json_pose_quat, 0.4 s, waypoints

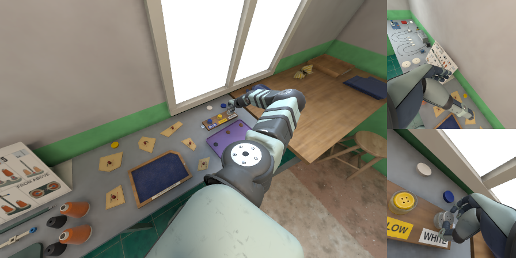R 314 -717 44, 0 0 -100, 75 -66 0, 13, tips 14 20 91, 14 56 92, 6 36 58, -8 34 51. L 466 124 626, 48 -68 -56, -56 -73 40, 81, tips 13 10 103, 18 -89 104, 3 -89 105, -11 -90 102. Base. Head -50 54. Camera 99 -58 707, 38 -45 -81, -77 -64 0
{"right": {"position": [0.314, -0.717, 0.044], "rotation": [0.000, 0.911, 0.413, 0.000], "gripper": 0.013, "thumb": [0.014, 0.020, 0.091], "index": [0.014, 0.056, 0.092], "middle": [0.006, 0.036, 0.058], "ring": [-0.008, 0.034, 0.051]}, "left": {"position": [0.466, 0.124, 0.626], "rotation": [0.313, 0.861, -0.197, 0.348], "gripper": 0.081, "thumb": [0.013, 0.010, 0.103], "index": [0.018, -0.089, 0.104], "middle": [0.003, -0.089, 0.105], "ring": [-0.011, -0.090, 0.102]}, "base": [0.000, 0.000, 0.000], "head": [-0.874, 0.942]}

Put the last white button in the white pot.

{"right": {"position": [0.314, -0.717, 0.040], "gripper": 0.014, "thumb": [0.014, 0.019, 0.091], "ring": [-0.008, 0.035, 0.052]}, "left": {"position": [0.467, 0.123, 0.626]}}
